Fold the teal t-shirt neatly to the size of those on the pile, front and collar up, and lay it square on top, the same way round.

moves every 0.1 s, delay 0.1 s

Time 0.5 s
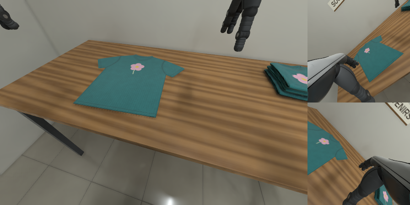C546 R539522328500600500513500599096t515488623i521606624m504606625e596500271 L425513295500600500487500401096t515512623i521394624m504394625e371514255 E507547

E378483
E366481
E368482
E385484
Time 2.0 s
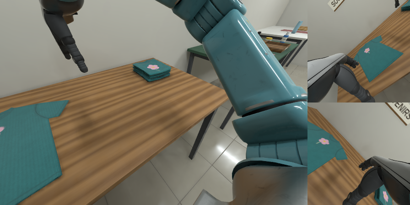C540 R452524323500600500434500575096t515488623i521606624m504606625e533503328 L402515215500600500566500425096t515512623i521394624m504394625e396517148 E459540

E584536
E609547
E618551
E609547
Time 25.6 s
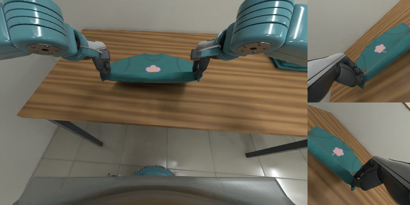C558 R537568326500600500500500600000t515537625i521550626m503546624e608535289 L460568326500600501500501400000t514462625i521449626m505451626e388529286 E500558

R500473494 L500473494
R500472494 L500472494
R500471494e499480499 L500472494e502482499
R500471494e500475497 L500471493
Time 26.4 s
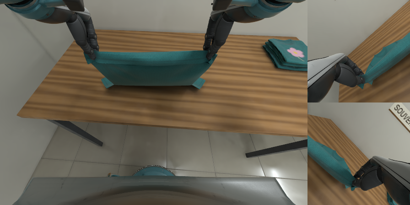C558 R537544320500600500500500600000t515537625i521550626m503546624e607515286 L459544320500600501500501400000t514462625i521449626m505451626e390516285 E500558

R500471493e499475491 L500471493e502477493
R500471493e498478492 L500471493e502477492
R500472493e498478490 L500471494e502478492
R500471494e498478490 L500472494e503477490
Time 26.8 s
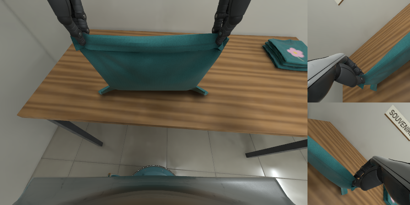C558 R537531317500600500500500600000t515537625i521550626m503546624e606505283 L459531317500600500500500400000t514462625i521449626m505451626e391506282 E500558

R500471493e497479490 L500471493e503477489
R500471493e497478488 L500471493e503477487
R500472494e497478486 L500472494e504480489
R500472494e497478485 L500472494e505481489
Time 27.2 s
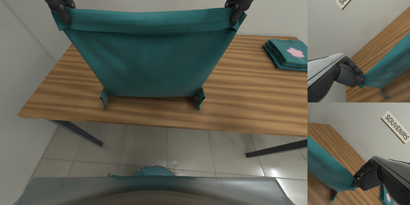C558 R537519314500600500500500600000t515537625i521550626m503546624e605496278 L459519314500600500500500400000t514462625i521449626m505451626e392497277 E500558

R500473494e496482488 L500473494e505481488
R500474494 L500475494e505484490
R500478495 L500479495
R500483497 L500482496
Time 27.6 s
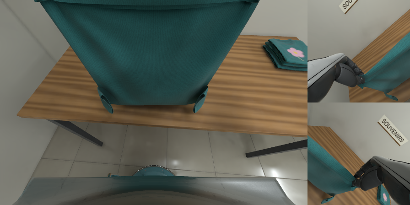C558 R537507312500600500500500600000t515537625i521550626m503546624e603489274 L459508312500600500500500400000t514462625i521449626m505451626e395490273 E500558

R500487497 L500486497
R500490498 L500490498
hold
R500499500 L500499500
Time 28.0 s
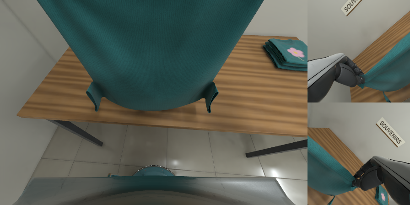C558 R537502311500600500500500600000t515537625i521550626m503546624e601488273 L459503311500600500500500400000t514462625i521449626m505451626e396488273 E500558

hold
hold
hold
hold
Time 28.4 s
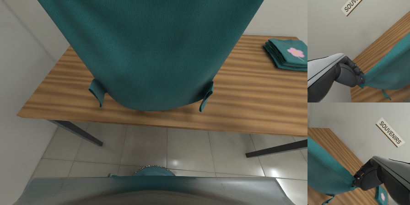C558 R537502311500600500500500600000t515537625i521550626m503546624e601487273 L460503311500600500500500400000t514462625i521449626m505451626e396488273 E500558

hold
hold
hold
hold
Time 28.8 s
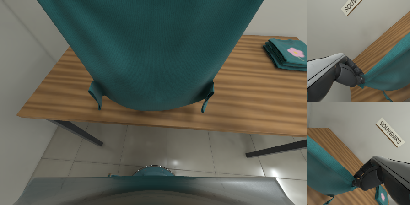C558 R537502311500600500500500600000t515537625i521550626m503546624e601487273 L460503311500600500500500400000t514462625i521449626m505451626e396488273 E500558

hold
hold
hold
hold
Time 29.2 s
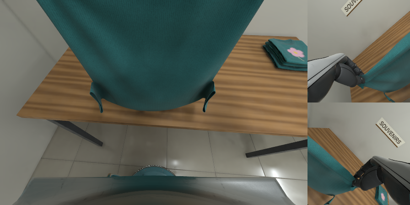C558 R537502311500600500500500600000t515537625i521550626m503546624e601488273 L460503311500600500500500400000t514462625i521449626m505451626e396488273 E500558

hold
hold
hold
hold
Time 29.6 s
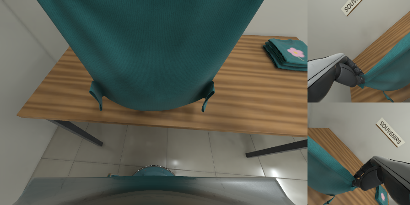C558 R537502311500600500500500600000t515537625i521550626m503546624e601488273 L459503311500600500500500400000t514462625i521449626m505451626e396488273 E500558

hold
hold
hold
hold
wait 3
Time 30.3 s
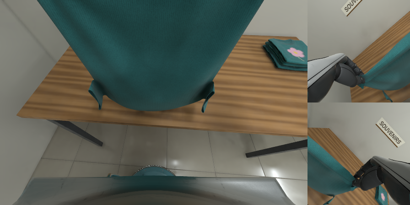C558 R537502311500600500500500600000t515537625i521550626m503546624e601488273 L459503311500600500500500400000t514462625i521449626m505451626e396488273 E500558

hold
hold
hold
hold
R500495499 L500495499
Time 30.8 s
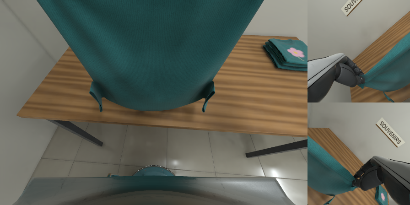C558 R537502311500600500500500600000t515537625i521550626m503546624e601488273 L460503311500600500500500400000t514462625i521449626m505451626e396488273 E500558

R500490498 L500490498
R500486496 L500486497
R500484496 L500483496
R500482497 L500482496
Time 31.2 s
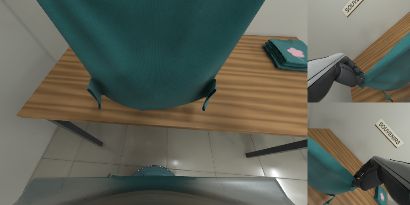C558 R537498310500600500500500600000t515537625i521550626m503546624e600485273 L459498310500600500500500400000t514462625i521449626m505451626e398486272 E500558

R500482497 L500483497
R500485497 L500485497
R500488497 L500488497
L500493498
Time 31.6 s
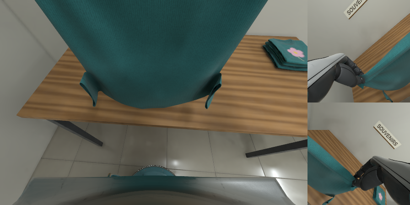C558 R537491308500600500500500600000t515537625i521550626m503546624e597482271 L460491308500600500500500400000t514462625i521449626m505451626e400483271 E500558

R500498500
hold
hold
hold
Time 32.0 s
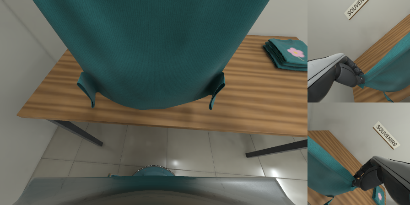C558 R537490308500600500500500600000t515537625i521550626m503546624e597482271 L459490308500600500500500400000t514462625i521449626m505451626e401483271 E500558

hold
hold
hold
hold
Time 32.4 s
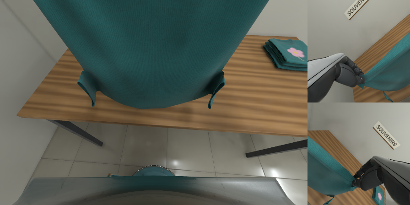C558 R537490308500600500500500600000t515537625i521550626m503546624e597482271 L459490308500600500500500400000t514462625i521449626m505451626e401483271 E500558

hold
hold
hold
hold
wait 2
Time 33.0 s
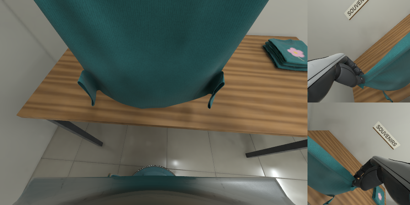C558 R537490308500600500500500600000t515537625i521550626m503546624e597482271 L459490308500600500500500400000t514462625i521449626m505451626e401483271 E500558

hold
hold
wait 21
R500500495 L500501496
R500501490 L500501490
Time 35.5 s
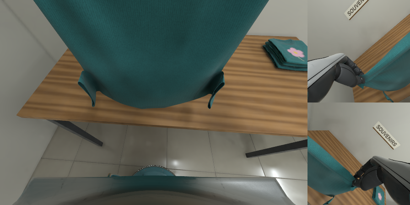C558 R537490308500600500500500600000t515537625i521550626m503546624e597482271 L459490308500600500500500400000t514462625i521449626m505451626e400483271 E500558

R501502485 L500502485
R501504482e506498492 L500503483
R500506483e507499492 L500507484
R500509487 L500509486
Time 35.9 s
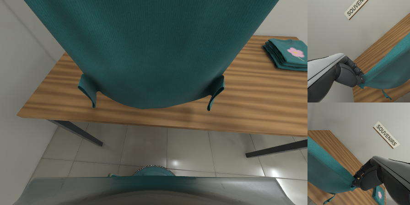C558 R538491301500600501500499600000t515537625i521550626m503546624e599482268 L459491302500600501500501400000t514462625i521449626m505451626e398483269 E500558

R500513495 L500512494
R500516502 L500515502e494505499
R500518508 L500518509
R500518511 L500519512
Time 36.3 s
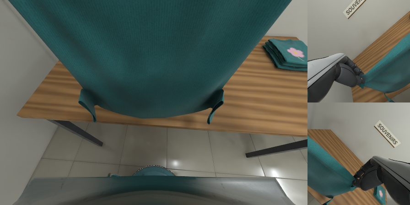C558 R538497300500600500500500600000t515537625i521550626m503546624e602484269 L459497300500600501500501400000t514462625i521449626m505451626e396485269 E500558

R500517514 L500517514
R500515516 L500514515
R500512517 L500513516
R500511518 L499512518
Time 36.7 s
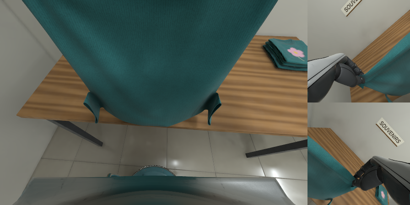C558 R538504306500600500500500600000t515537625i521550626m503546624e603488273 L460504306500600500500500400000t514462625i521449626m505451626e395489272 E500558

R500511519 L499511519
R500511519 L500511519
R500511518 L500511519
R500511518e501505504 L500511518
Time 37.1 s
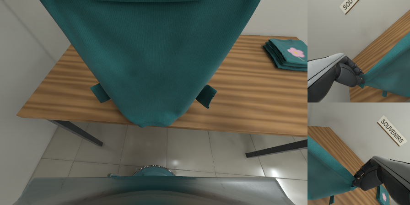C558 R537509314500600500500500600000t515537625i521550626m503546624e603491276 L460509314500600500500500400000t514462625i521449626m505451626e395492275 E500558

R500511518 L500511518
R500511518 L500511518
R500512518 L500512518
R500512518 L500511518e500504504
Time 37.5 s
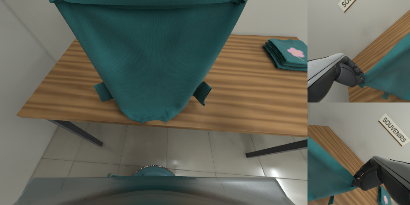C558 R538514322500600500500500600000t515537625i521550626m503546624e602494278 L459514322500600500500500400000t514462625i521449626m505451626e395495278 E500558

R500512518 L500511518
R500511517 L500512517
R500512517 L500513517
R500513517 L500512517
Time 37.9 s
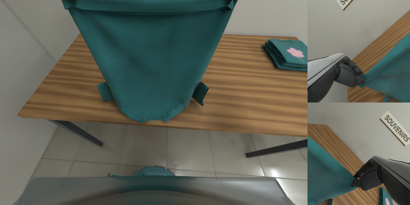C558 R537519330500600500500500600000t515537625i521550626m503546624e602497282 L460520330500600500500500400000t514462625i521449626m505451626e396498281 E500558

R500513517 L500512517
R500512517 L499513517
R500513516 L499514516
R500514516 L500513516
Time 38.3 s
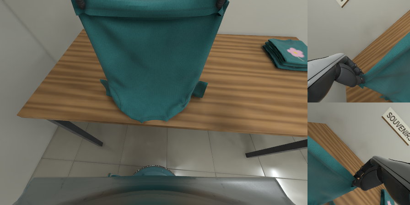C558 R537525337500600500500500600000t515537625i521550626m503546624e601501285 L459525337500600500500500400000t514462625i521449626m505451626e396501284 E500558

R500514516 L500513516
R500513516 L500513516
R500512514 L500513514
R500510512 L500511512
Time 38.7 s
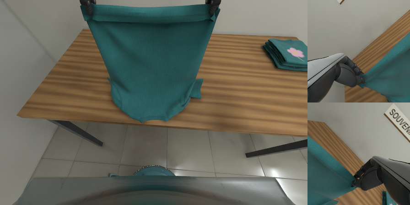C558 R538531344500600500500500600000t515537625i521550626m503546624e600504287 L459531344500600500500500400000t514462625i521449626m505451626e397504286 E500558

R500508508e500502501 L500508508
R500506506 L500505506
hold
hold
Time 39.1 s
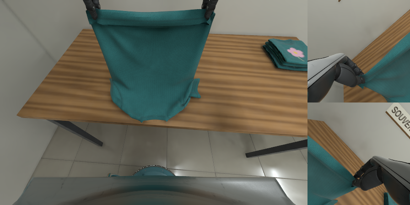C558 R537534347500600500500500600000t515537625i521550626m503546624e599505288 L460534347500600500500500400000t514462625i521449626m505451626e398506288 E500558

hold
hold
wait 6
R500503504 L500503503
R500507508 L500507508e502501502
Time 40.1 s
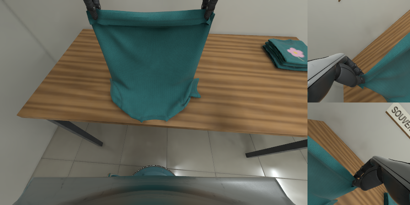C558 R537534348500600500500500600000t515537625i521550626m503546624e599505288 L459534348500600501500501400000t514462625i521449626m505451626e398506288 E500558

R500513513 L500513514e503502503
R500517518 L500517518e505507507
R500519520 L499519519e504511508
R499519520 L500518519e505508507
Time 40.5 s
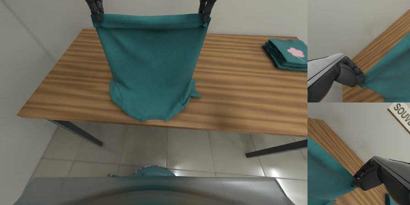C558 R537540354500600500500500600000t515537625i521550626m503546624e598508291 L459540354500600500500500400000t514462625i521449626m505451626e400508290 E500558

R500519519 L500518520
R500519519 L500518520
R500518520 L500519519
R500518520 L500519519
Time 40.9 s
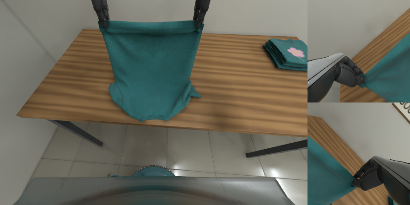C558 R537548362500600500500500600000t515537625i521550626m503546624e595512294 L459547362500600500500500400000t514462625i521449626m505451626e403512293 E500558

R500519519 L499519520
R500518519e492507506 L500518519
R501514515 L500514515
R500509510 L500509510
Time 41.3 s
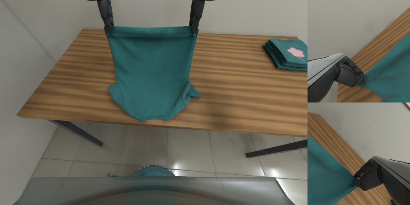C558 R537555370500600500500500600000t515537625i521550626m503546624e591516297 L459556370500600500500500400000t514462625i521449626m505451626e406516296 E500558

R500505505 L500505504
hold
L499500500
hold
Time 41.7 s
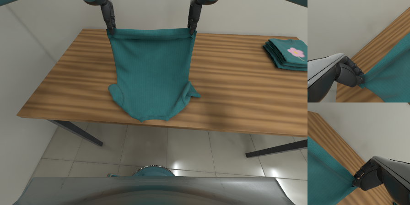C558 R537557372500600500500500600000t515537625i521550626m503546624e591517297 L459557372500600500500500400000t514462625i521449626m505451626e406517297 E500558

hold
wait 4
R500500499
R500500498 L500499499 B501499500
R500500498 L500499497 B502499500
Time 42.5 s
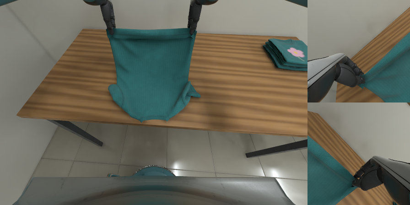C558 R537557372500600500500500600000t515537625i521550626m503546624e591517297 L459557372500600500500500400000t514462625i521449626m505451626e406517297 E500558

R501500497 L501500496 B504500500
R500500495 L500501495 B505500500
R500500494 L500500495 B506500500
R501500493 L500500493 B507500500
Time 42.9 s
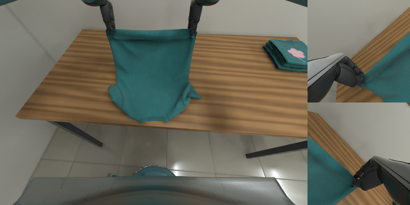C558 R538557370500600500500500600000t515537625i521550626m503546624e592517297 L459557370500600501500501400000t514462625i521449626m505451626e405517296 E500558

R500500492 L500500492 B508500500
R499500491 L500500491 B509500500
R500500490 L500500490 B510500500
R501500489 L500500489 B511500500
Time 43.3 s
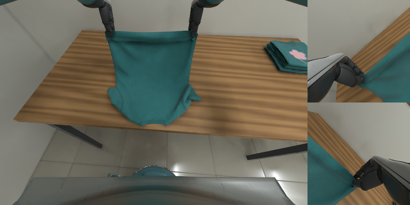C558 R538557366500600500500500600000t515537625i521550626m503546624e595516295 L459557366500600501500501400000t514462625i521449626m505451626e403517295 E500558

R500500488 L500500488 B512500500
R500500487 L500500487 B512500500
R500500486 L500500487 B513500500
R500500485 L500500486e494496495 B514500500
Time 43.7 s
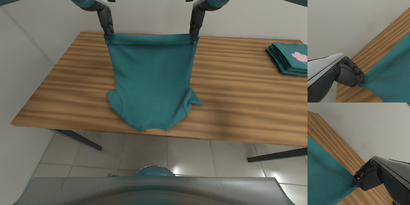C558 R537557360500600501500499600000t515537625i521550626m503546624e598516294 L459557361500600501500501400000t514462625i521449626m505451626e400517293 E500558

R500500486e507496494 L500500485e494495495 B515500500
R500500485 L501500485 B515500500
R500499484 L500499484 B516500500
R501500484 L500500483 B516500501
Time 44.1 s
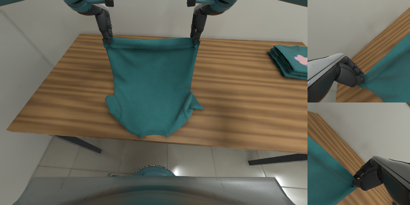C558 R537557354500600501500499600000t515537625i521550626m503546624e601515292 L459557354500600501500501400000t514462625i521449626m505451626e397516291 E500558

R501500484 L500500484 B516500501
R500500483 L500500483 B516500500
R500500483 L501500483 B517500500
R500500483 L500500483 B517500500
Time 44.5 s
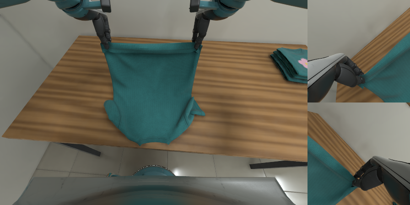C558 R538557347500600501500499600000t515537625i521550626m503546624e604515290 L460557347500600501500501400000t514462625i521449626m505451626e394516289 E500558

R500500484 L500500484 B517500500
R500500483 L500500483 B516500500
R500500483e506496495 L500500483e494496495 B516500500
R500500484e505495494 L500500484e496495494 B516500500
